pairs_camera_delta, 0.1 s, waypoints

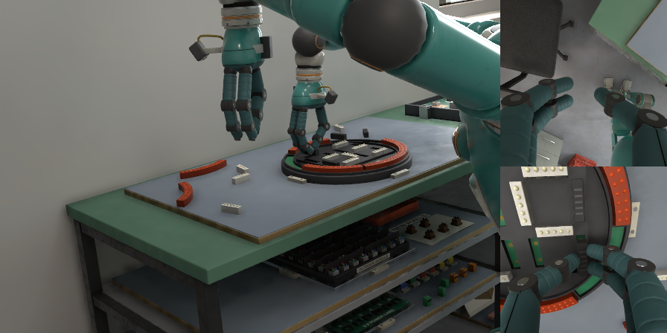R 136 -47 1544, 3 97 23, -78 17 -61, 7, tips 0 -13 145, 12 11 146, -12 11 146. L -1 -59 1025, 7 97 23, 35 -24 91, 24, tips 0 21 145, 12 -20 146, -12 -20 146. Base. Camera 463, -9 -96 -27

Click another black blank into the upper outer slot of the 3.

R: position x=+1 y=+11 z=+3 rotation rx=+0.7 ry=+1.1 rz=-0.5 grip=-7 thumb thumb_x=+0 thumb_y=+14 thumb_z=-7 index index_x=+0 index_y=-11 index_z=-4 middle middle_x=+0 middle_y=-11 middle_z=-5 | L: position x=+0 y=+0 z=+0 grip=+1 thumb thumb_x=+0 thumb_y=+0 thumb_z=+0 index index_x=+0 index_y=+0 index_z=+0 middle middle_x=+0 middle_y=+0 middle_z=+0 | base forward=+1 left=+0 turn_left=+0.0
